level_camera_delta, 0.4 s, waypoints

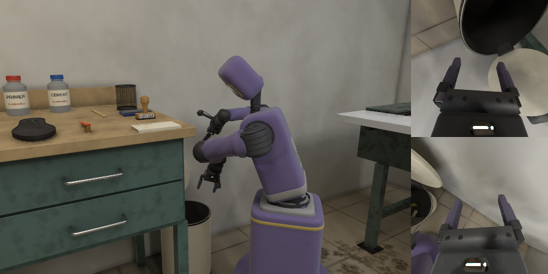R 7 360 1518, -44 64 63, 31 -55 78, 68. L 3 581 1328, -32 92 23, -95 -30 -14, 68. Camera 1044, 0 24 97, 100 0 0

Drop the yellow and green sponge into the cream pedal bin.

R500500500 L532477507500500500500
